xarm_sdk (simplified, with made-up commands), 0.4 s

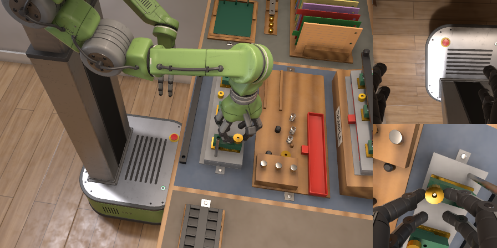R 393 -220 893, 0 -1 -100, -93 -36 0, 22, tips 18 -19 147, 18 19 147, -18 18 147, -18 -18 147. L 126 179 603, 0 0 -100, 0 -100 0, 126, tips 18 74 147, 18 -74 147, -18 -74 147, -18 74 147. Base. Camera 357 -750 1692, -10 55 -83, 99 17 -1
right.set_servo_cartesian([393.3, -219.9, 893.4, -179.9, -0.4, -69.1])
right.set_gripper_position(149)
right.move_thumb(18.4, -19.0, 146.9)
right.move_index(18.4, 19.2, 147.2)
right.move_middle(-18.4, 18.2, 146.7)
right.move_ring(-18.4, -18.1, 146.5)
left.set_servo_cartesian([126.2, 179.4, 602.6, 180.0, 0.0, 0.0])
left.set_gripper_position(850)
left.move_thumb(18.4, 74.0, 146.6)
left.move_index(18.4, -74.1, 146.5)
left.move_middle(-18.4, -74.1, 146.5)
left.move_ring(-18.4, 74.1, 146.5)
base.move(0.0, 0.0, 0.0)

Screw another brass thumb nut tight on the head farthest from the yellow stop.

right.set_servo_cartesian([400.4, -219.4, 893.5, -180.0, -0.3, -91.8])
right.set_gripper_position(22)
right.move_thumb(18.4, 1.9, 137.2)
right.move_index(18.4, -10.9, 132.2)
right.move_middle(-18.4, -9.3, 133.2)
right.move_ring(-18.4, 9.6, 133.1)
left.set_servo_cartesian([126.3, 179.3, 602.5, 180.0, 0.0, 0.0])
base.move(0.0, 0.2, 0.0)
